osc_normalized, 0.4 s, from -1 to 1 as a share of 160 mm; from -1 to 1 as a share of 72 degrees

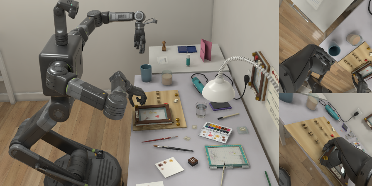R 400 -8 53, 0 0 -100, 92 38 0, 33, tips 15 23 125, 23 71 125, 7 71 125, -10 40 66, -21 39 59. L 421 401 201, -9 -88 -47, -5 -46 88, 23, tips 15 -27 124, 24 -66 125, 6 -66 125, -10 -40 66, -21 -39 59. Base. Camera 513 -1607 1117, -5 85 -53, 100 3 -5

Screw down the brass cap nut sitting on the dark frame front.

[-0.017, -0.067, 0.025, -0.001, 0.001, 0.121, 0.51, 0.000, 0.033, 0.000, 0.000, -0.031, 0.000, 0.001, -0.028, 0.000, 0.000, 0.000, 0.000, 0.000, 0.000, 0.000, 0.000, 0.003, -0.001, 0.000, 0.000, 0.000, 0.51, 0.000, 0.000, 0.000, 0.000, 0.000, 0.000, 0.000, 0.000, 0.000, 0.000, 0.000, 0.000, 0.000, 0.000, 0.000, 0.000, 0.000, 0.000]
